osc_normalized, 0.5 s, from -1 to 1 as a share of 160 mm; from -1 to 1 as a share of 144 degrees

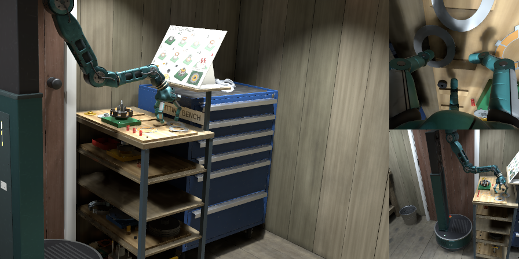R 557 -170 884, 5 0 -100, -83 56 -5, 76, tips 0 -53 152, 35 20 148, -39 23 151. Base. Camera -1072 -1739 1395, 74 63 -24, 66 -75 6

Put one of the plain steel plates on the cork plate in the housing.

[0.054, -0.055, -0.043, 0.001, -0.002, 0.004, 0.44, 0.000, 0.125, -0.104, -0.062, -0.036, -0.046, 0.061, -0.035, -0.075, 0.000, 0.000, 0.000]
